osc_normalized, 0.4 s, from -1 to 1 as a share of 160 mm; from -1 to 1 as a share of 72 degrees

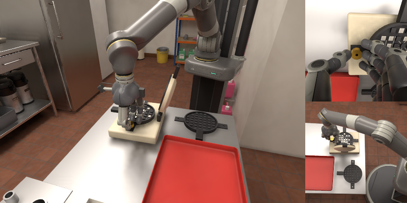R 716 -26 87, -5 -2 -100, -92 -39 5, 23, tips 0 -22 175, 30 19 177, 0 24 178, -30 19 177. Base. Camera 1097 368 497, -69 -51 -51, -60 80 0

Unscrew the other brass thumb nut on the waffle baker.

[-0.004, 0.010, 0.000, -0.001, 0.001, 0.619, 0.89, 0.000, 0.000, 0.000, 0.000, 0.000, 0.000, 0.000, 0.000, 0.000, 0.000, 0.000, 0.000, 0.000, 0.000, 0.000]
